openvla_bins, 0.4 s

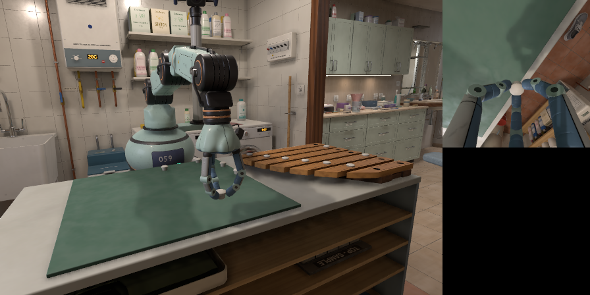R -3 95 562, 4 98 19, 43 15 -89, 21, tips 0 -18 146, 17 10 146, -15 9 147. Base. Camera 294, -3 -98 -21

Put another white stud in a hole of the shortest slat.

128 128 128 128 128 128 10 128 128 128 128 128 128 128 128 128 128 169 128
